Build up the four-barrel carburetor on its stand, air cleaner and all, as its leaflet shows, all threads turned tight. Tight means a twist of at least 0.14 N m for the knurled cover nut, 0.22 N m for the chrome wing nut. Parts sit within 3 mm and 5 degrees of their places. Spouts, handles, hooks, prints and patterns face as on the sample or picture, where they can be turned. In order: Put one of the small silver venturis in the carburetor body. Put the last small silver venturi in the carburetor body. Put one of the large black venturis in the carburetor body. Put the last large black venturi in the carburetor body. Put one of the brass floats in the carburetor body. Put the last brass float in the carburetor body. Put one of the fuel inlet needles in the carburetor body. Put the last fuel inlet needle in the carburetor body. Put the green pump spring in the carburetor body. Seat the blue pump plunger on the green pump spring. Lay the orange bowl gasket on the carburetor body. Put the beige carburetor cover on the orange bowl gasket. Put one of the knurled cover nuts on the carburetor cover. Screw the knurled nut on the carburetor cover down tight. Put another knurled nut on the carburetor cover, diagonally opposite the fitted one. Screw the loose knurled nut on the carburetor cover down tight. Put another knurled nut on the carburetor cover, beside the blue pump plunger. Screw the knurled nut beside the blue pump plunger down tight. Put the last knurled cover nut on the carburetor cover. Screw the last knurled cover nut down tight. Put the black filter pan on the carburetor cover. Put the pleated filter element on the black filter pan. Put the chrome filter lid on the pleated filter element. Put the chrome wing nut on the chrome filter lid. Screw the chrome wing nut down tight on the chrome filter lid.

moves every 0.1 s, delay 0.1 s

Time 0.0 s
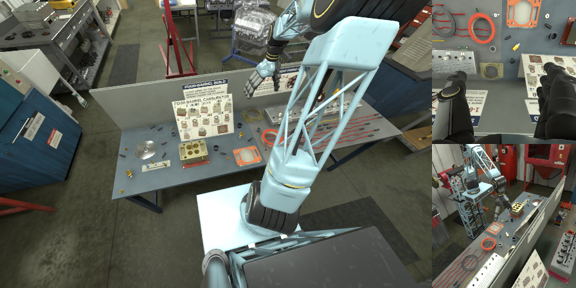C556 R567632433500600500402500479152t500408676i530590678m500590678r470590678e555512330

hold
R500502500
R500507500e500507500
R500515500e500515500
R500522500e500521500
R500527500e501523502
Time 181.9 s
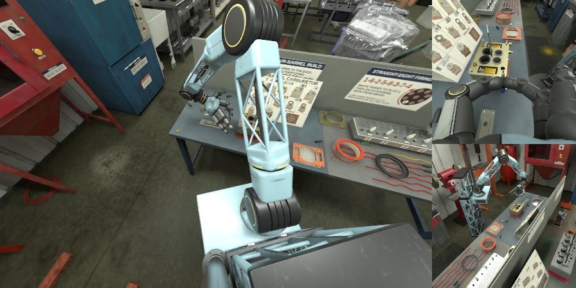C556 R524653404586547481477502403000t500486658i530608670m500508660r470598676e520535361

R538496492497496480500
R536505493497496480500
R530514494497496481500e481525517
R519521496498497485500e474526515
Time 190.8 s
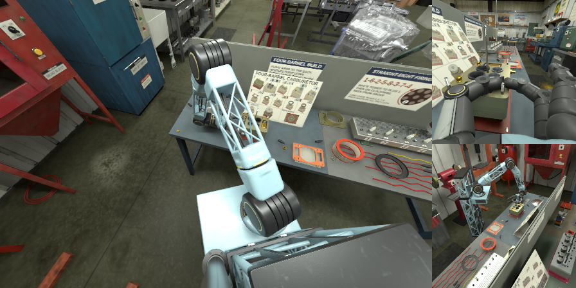C556 R542668400598500480480501402000t500485658i530598675m500509660r470608670e493561372

Rt500490501i500512493m500510500r500507495
Rt500489501i500516490r500511492
Rt500491500i500521486r500509493
Ri500515489r500506496
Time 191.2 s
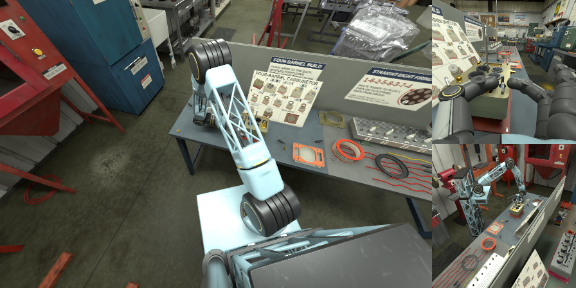C556 R542668400598500480480501402017t500476659i530609668m500517660r470613667e493561372

Rt500497499i500511492r500505496
Ri500506495
Rt500500499i500504497r500508493
Rt500501500r500507494
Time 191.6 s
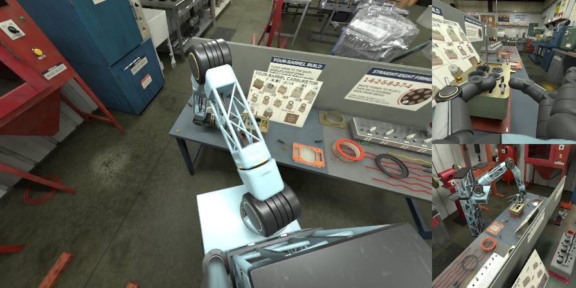C556 R542668400598500480480501402022t500473657i530622659m500519660r470619662e493561372

Ri500503497
Rt500502501i500502498r500503497
R501498500t500502501
R501493500t500503501i500502498
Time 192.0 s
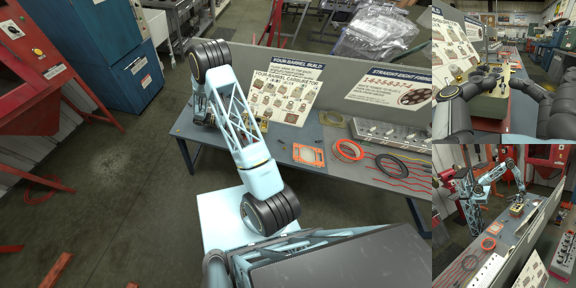C556 R542668400598500480480501402021t500474658i530623659m500519660r470624658e493561372

R501487502i500503497
R501479503t500503500
R501472504t500498500m500504500
R503465503t500494500m500508500
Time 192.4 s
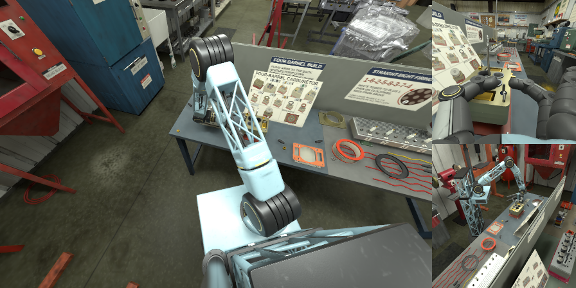C556 R542661401598500480480501402019t500477658i530623659m500519660r470624657e494558370

R504462501t500490500m500511500
R506461497t500488500m500512500
R508462492501502500500t500487505m500512503
R510464487501506502500t500487510m500512508
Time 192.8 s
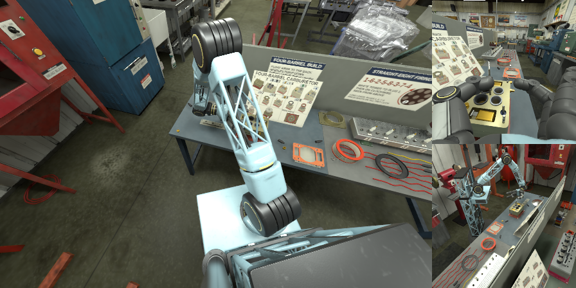C556 R544646400598501480480501402040t500467658i530623659m500530661r470624657e498546363

R513467483501510504500t500489514m500512513
R514471478502514506500t500489514m500508513
R516475474503517507500t500490509m500511510
R517480471503519508500t500489504m500511505
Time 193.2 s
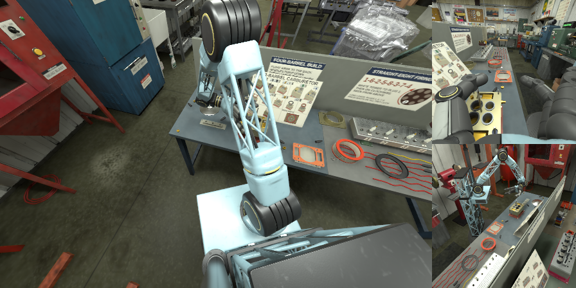C556 R549633392593508465465501406068t500453673i530622659m500545674r470625657e506534355

R518484469504520508500t500489501m500512502
R518487468504519508500t500489500m500511501
R518488467505519507500t500487499m500512500
R518489467505519507500t500487500m500512500
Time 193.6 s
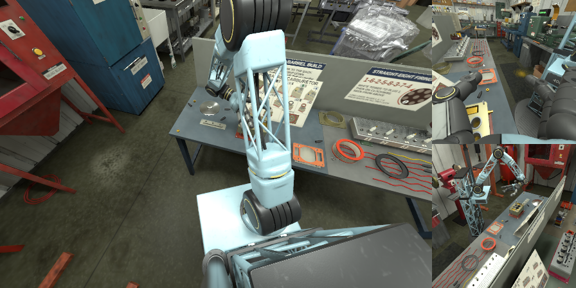C556 R556627379580520444442501418096t500439676i530622659m500558678r470625657e517525347

R519489467506519507500t500487500m500512500
R519489467506519506500t500486500m500512500
R521489467506519506500t500487500m500512500
R523488469507519505500t500490500
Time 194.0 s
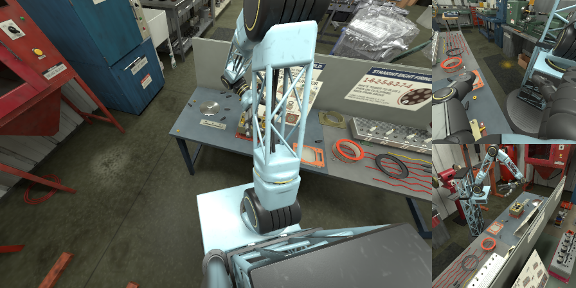C556 R563623365561532427423501436125t500425676i530623659m500573678r470625657e526517338

R526487472508519505500
R529487475508519505500t500498500
R533487479507518504500t500501500
R536486483508518503500
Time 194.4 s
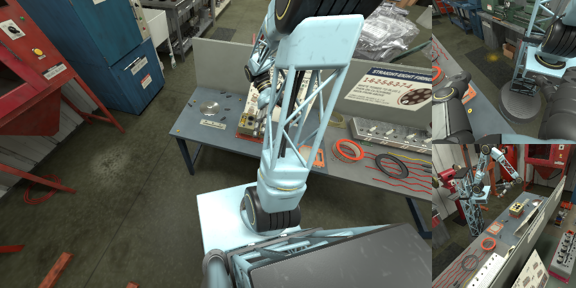C556 R575618352534546418408500462138t500418676i530622659m500579678r470625657e538509324

R537486489508518503500
R539486494508518502500
R540487499508518502500
R540488503509518501500
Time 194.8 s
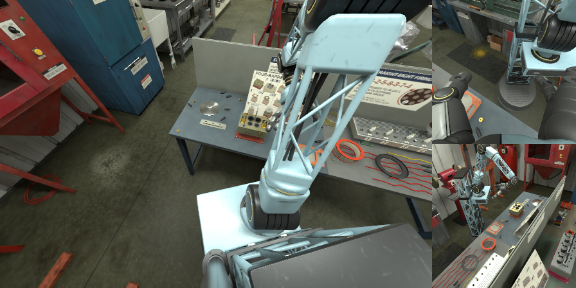C556 R588613349514555418401500484137t500419676i530622659m500579678r470625657e544507319

R540488506509518500500
R540489509509518499500
R539489509509518499500
R539488509508517499500
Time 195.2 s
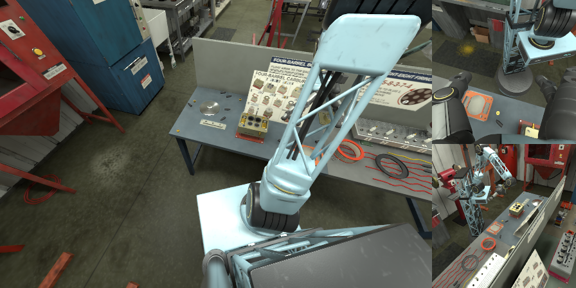C556 R606608352490567426401500514137t500419676i530623659m500579678r470625657e553508320

R539489509508517498500
R539490510508518497500
R539492509509518497500
R538496509509518497500
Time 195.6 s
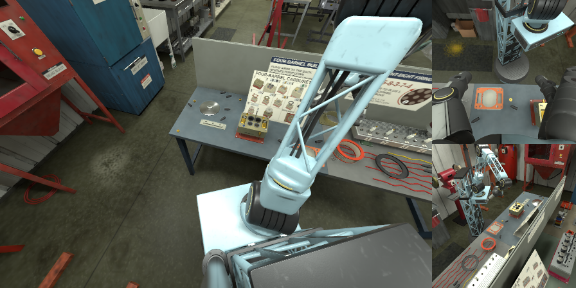C556 R621604356474575439408500538137t500419676i530623659m500579678r470625657e561510323

R538502509508518496500
R536510509507518495500
R532518508508517495500
R525527506508517494500
